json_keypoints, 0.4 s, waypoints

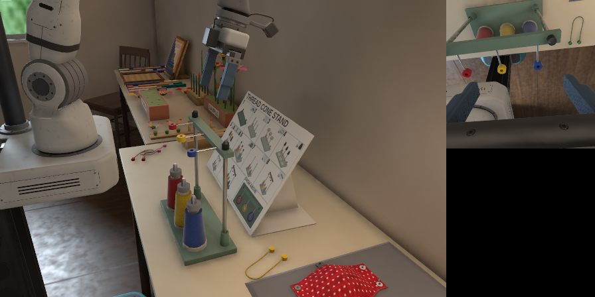R 383 -200 389, -29 0 -96, 0 -100 0, 110. Base. Camera 156 -894 576, 31 86 -41, 94 -34 1
{"arm": {"points": [418.0, -200.0, 504.1, 383.3, -134.8, 389.3, 383.1, -264.8, 389.2]}, "base": [0.0, 0.0, 0.000]}

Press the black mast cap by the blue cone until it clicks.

{"done": true}
